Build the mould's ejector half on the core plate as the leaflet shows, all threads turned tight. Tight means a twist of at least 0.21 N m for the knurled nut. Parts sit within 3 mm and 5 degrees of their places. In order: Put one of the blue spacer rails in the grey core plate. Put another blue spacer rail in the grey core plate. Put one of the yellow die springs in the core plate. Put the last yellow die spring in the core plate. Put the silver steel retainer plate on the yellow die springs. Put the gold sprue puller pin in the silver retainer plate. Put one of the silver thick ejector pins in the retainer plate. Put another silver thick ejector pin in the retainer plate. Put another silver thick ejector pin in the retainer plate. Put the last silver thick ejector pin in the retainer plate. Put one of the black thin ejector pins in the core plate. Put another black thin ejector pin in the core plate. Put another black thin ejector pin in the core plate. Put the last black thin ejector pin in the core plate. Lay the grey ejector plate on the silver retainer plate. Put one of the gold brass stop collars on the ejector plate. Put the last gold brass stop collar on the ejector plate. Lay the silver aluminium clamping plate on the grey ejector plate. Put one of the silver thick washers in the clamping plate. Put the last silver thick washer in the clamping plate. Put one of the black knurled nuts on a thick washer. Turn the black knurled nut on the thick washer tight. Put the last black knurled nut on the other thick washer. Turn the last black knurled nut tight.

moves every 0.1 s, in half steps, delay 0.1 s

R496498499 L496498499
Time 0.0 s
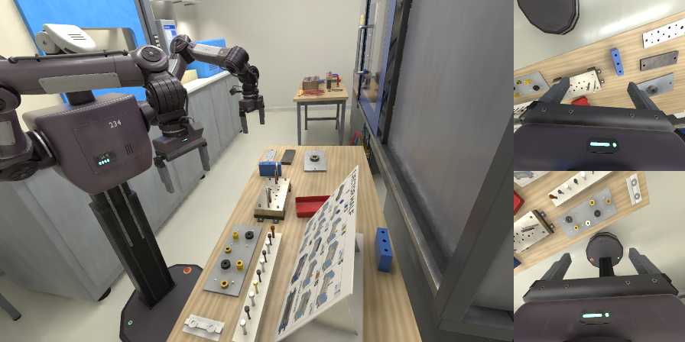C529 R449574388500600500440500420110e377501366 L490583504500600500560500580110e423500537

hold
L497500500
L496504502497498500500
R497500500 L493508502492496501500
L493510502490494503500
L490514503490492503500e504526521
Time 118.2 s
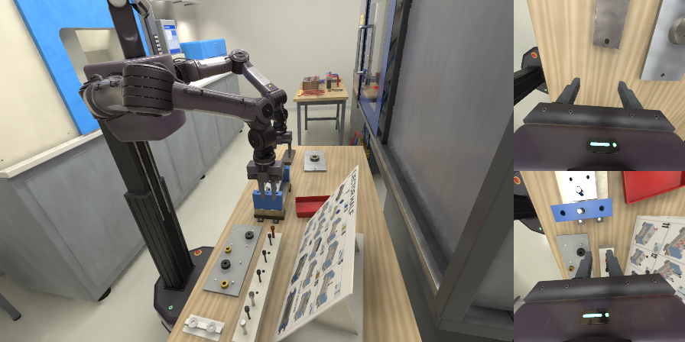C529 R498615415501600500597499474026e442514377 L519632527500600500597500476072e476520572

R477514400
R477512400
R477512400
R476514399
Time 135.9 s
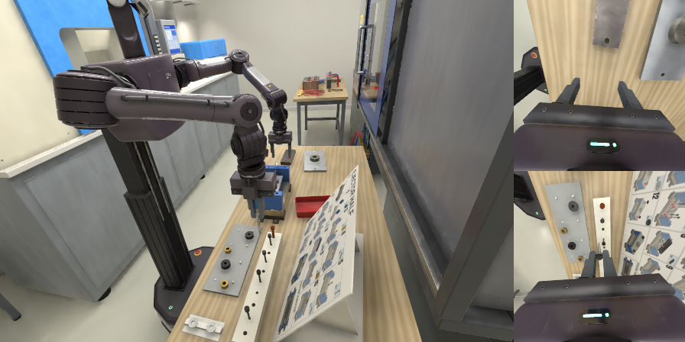C529 R492604385500600500596500473012e423513362 L519632527500600500597500475072e476520572

R519484602e558480543
R519484602e556488545
R520484603e557490550
R522484601e555484556
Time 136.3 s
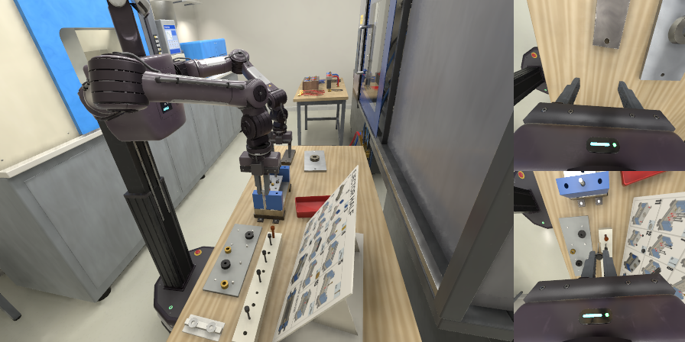C529 R496601408499600500597501474012e435509370 L519632527500600500597500475072e476520572

R520482600e553478562
R520486600e550484565
R517492601503498500500e549498567
R518504599e548510569
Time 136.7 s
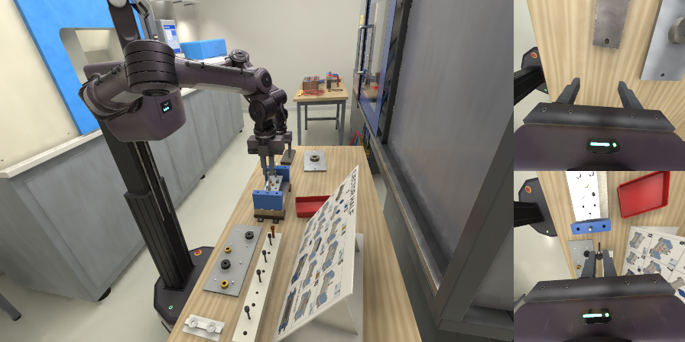C529 R501598431499600501597501474012e446505384 L519632527500600500597500475072e476520572

R518518593e547518573
R517532582e541524571
R512540568
R506542543
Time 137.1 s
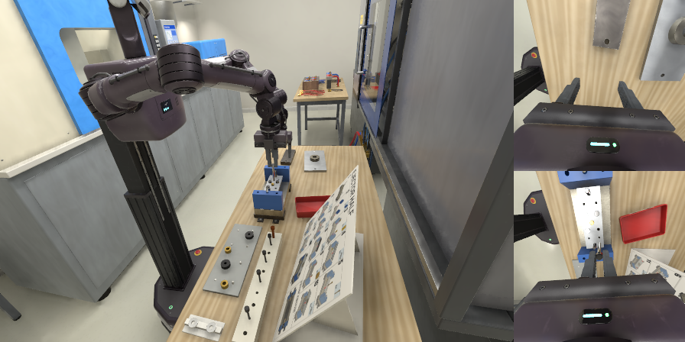C529 R506603451499600501597501475012e456508399 L519633527500600500597500475072e476520572

R503536522
R498526506
R496516499
R497506498
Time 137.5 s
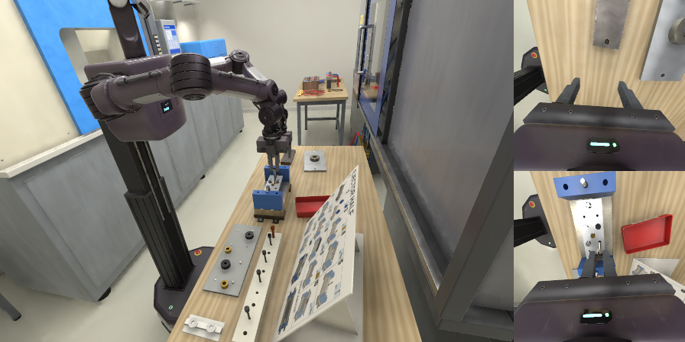C529 R507611456499600501597501475012e459513405 L519632527500600500597500475072e476520572

hold
hold
hold
R497500498
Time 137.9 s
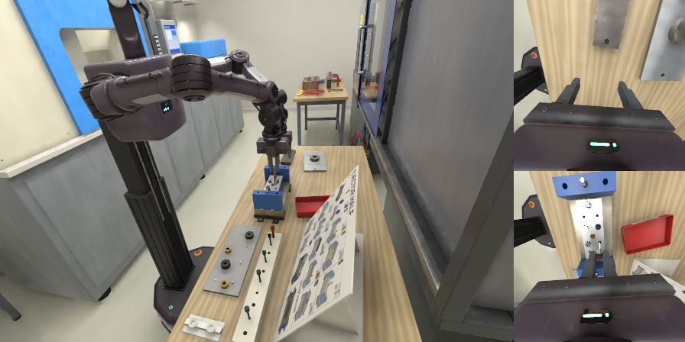C529 R507611456499600501597501475012e459513405 L519632527500600500597500475072e476520572

R497500495
R496500492
hold
hold
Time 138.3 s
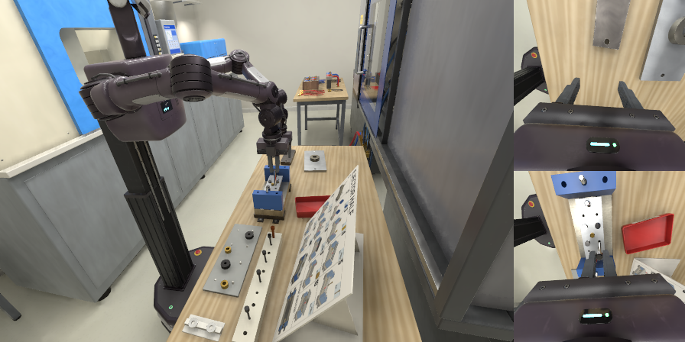C529 R507611455499600501597501475012e459514405 L519632527500600500597500476072e476520572

hold
hold
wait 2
R496506499
R496512499
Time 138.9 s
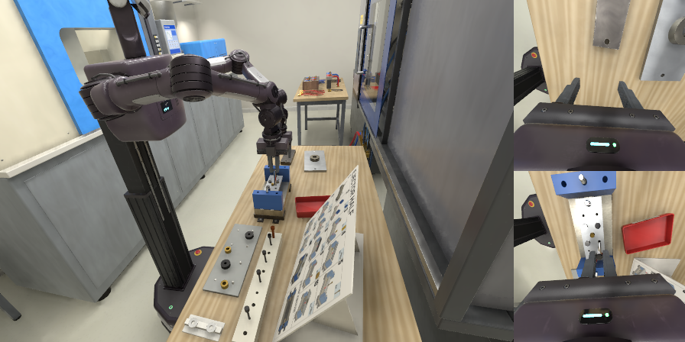C529 R507612455499600501597501475012e459514405 L519632527500600500597500475072e476520572

R498512499
R498508499
R497506498
R497506498
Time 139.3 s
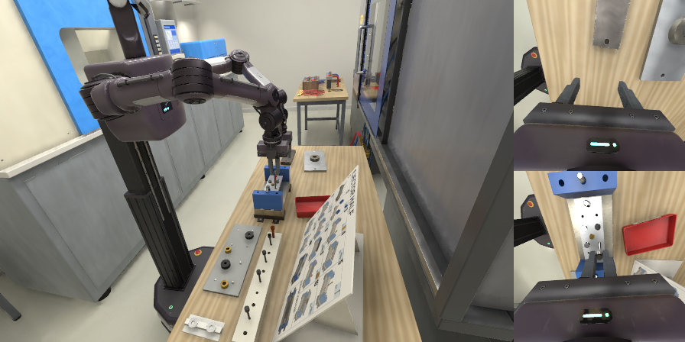C529 R507614455499600501597501475012e459515405 L519632527500600500597500475072e476520572

R497506498
R496506499
hold
hold
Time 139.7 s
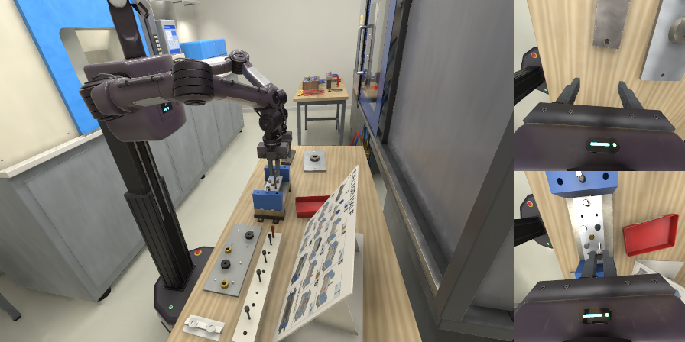C529 R507616455499600501597501475012e459516405 L519632527500600500597500475072e476520572

hold
R497510498
R497522498
R497536498
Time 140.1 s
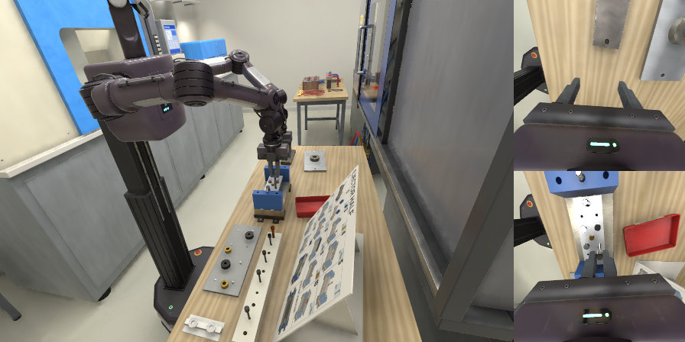C529 R507618455499600501597501475012e460517405 L519632527500600500597500475072e476520572

R498546499
R497548500
R497542500
R497528498e504512514
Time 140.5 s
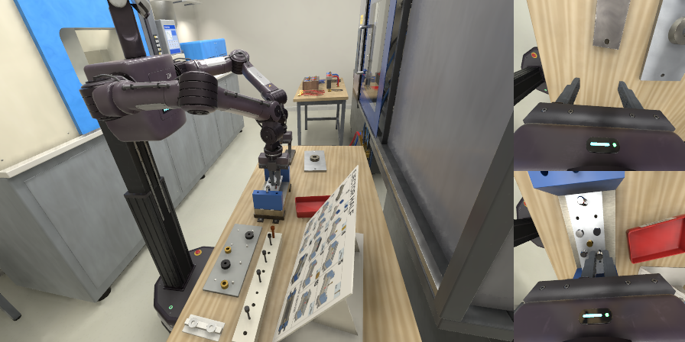C529 R507628456499600501597501475012e460523407 L519632527500600500597500475072e476520572

R497514498e504504511
Re502504507
hold
hold
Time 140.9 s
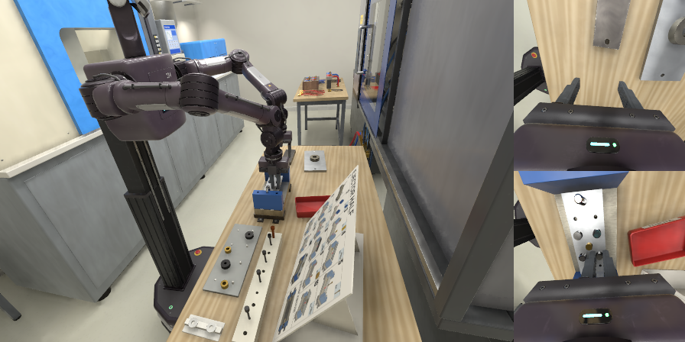C529 R507631455500600501597501475012e461524408 L519632527500600500597500476072e476520572

hold
R498498499
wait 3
R497498498500500500514
hold
hold
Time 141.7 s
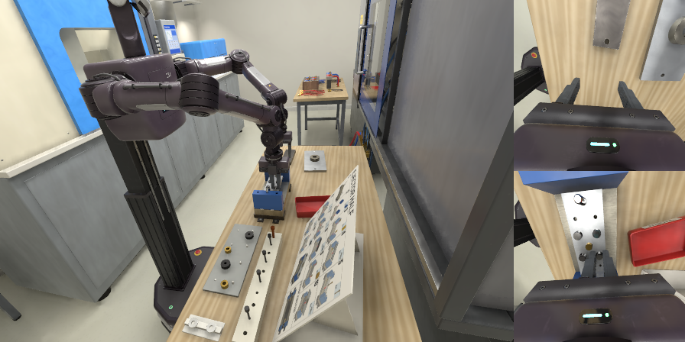C529 R507631455499600501597501475012e461524408 L519632527500600500597500475072e476520572

hold
hold
hold
hold
R497488498
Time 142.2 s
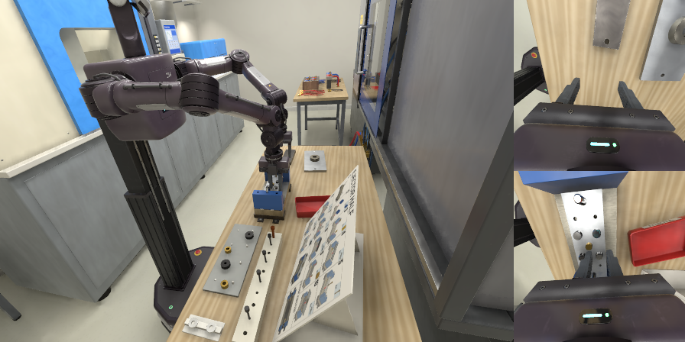C529 R507631455499600501597501475026e461524408 L519632527500600500597500475072e476520572

R497474498500500497500
R494456488
R493440474500500500500
R491438450
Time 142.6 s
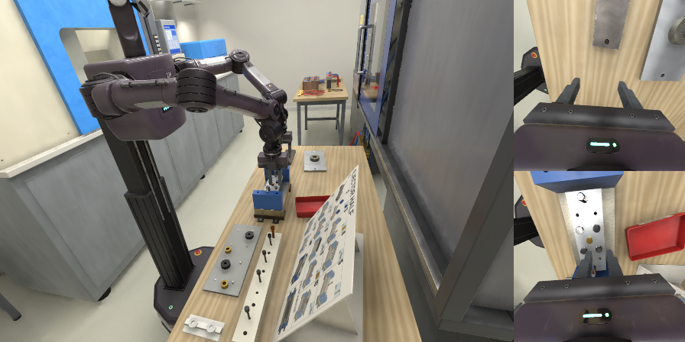C529 R507623454500600501597500475026e460521406 L519632527500600500597500475072e476520572

R487448426
R483466412e469470440
R483484405500502500500
R483502402
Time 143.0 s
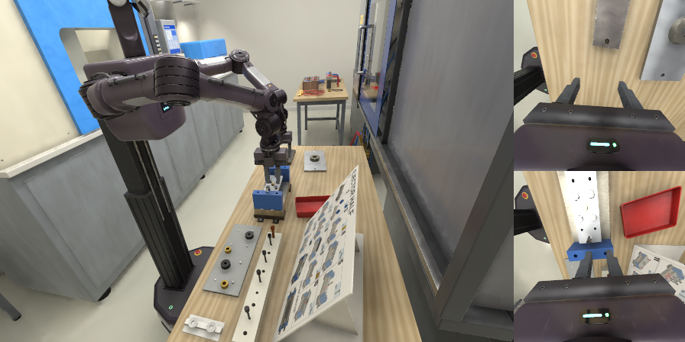C529 R504614437500600501597500475026e454513393 L519632527500600500597500475072e476520572

R483514402499502502500
R483524402
R485530404e470506461
R483532405498502499500
